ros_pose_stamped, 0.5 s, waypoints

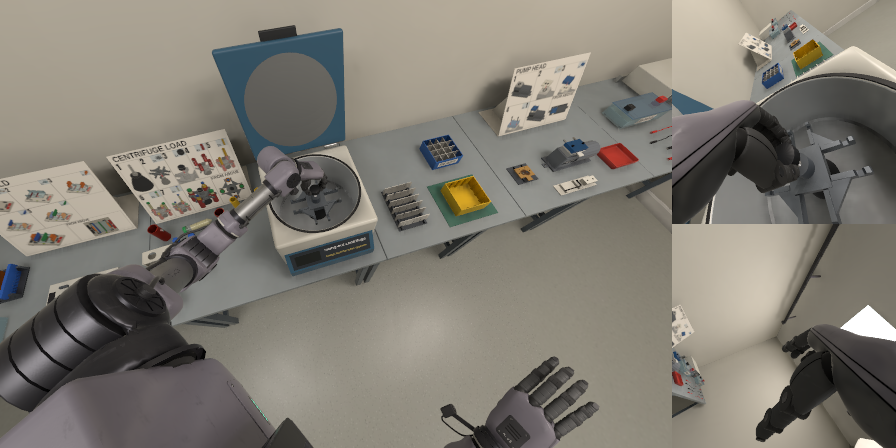R 414 -302 393, 87 -42 -24, 41 38 83, 96, tips 15 -12 123, 26 105 124, 5 106 125, -16 106 122, -40 102 103. L 507 425 211, 0 0 -100, -96 26 0, 29, tips 16 -25 124, 22 -68 125, 5 -68 125, -12 -43 56, -28 -40 51. Base. Camera 205 42 930, 32 29 -90, 68 -73 0
right_pose: {position: {x: 0.4138, y: -0.3017, z: 0.3933}, orientation: {x: 0.531, y: 0.582, z: 0.174, w: 0.591}}
right_gripper: {position: 0.0960}
right_thumb: {thumb_x: 0.0150, thumb_y: -0.0120, thumb_z: 0.1231}
right_index: {index_x: 0.0259, index_y: 0.1054, index_z: 0.1244}
right_middle: {middle_x: 0.0050, middle_y: 0.1064, middle_z: 0.1253}
right_ring: {ring_x: -0.0161, ring_y: 0.1062, ring_z: 0.1217}
right_little: {little_x: -0.0397, little_y: 0.1020, little_z: 0.1032}
left_pose: {position: {x: 0.5072, y: 0.4246, z: 0.2111}, orientation: {x: 0.607, y: -0.795, z: -0.001, w: 0.001}}
left_gripper: {position: 0.0285}
left_thumb: {thumb_x: 0.0162, thumb_y: -0.0245, thumb_z: 0.1241}
left_index: {index_x: 0.0223, index_y: -0.0676, index_z: 0.1248}
left_middle: {middle_x: 0.0050, middle_y: -0.0685, middle_z: 0.1249}
left_ring: {ring_x: -0.0118, ring_y: -0.0431, ring_z: 0.0556}
left_little: {little_x: -0.0277, little_y: -0.0398, little_z: 0.0512}
base: {forward: 0.0000, left: 0.0000, turn_left: 0.000}

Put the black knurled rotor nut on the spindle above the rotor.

right_pose: {position: {x: 0.4138, y: -0.3015, z: 0.3933}, orientation: {x: 0.531, y: 0.582, z: 0.174, w: 0.591}}
right_ring: {ring_x: -0.0161, ring_y: 0.1062, ring_z: 0.1218}
left_pose: {position: {x: 0.5058, y: 0.4248, z: 0.2075}, orientation: {x: 0.609, y: -0.793, z: -0.025, w: -0.001}}
left_gripper: {position: 0.0136}
left_thumb: {thumb_x: 0.0209, thumb_y: -0.0626, thumb_z: 0.1080}
left_index: {index_x: 0.0213, index_y: -0.0496, index_z: 0.1188}
left_middle: {middle_x: 0.0050, middle_y: -0.0493, middle_z: 0.1167}
left_ring: {ring_x: -0.0116, ring_y: -0.0426, ring_z: 0.0557}
left_little: {little_x: -0.0272, little_y: -0.0390, little_z: 0.0517}
base: {forward: -0.0001, left: 0.0000, turn_left: 0.000}
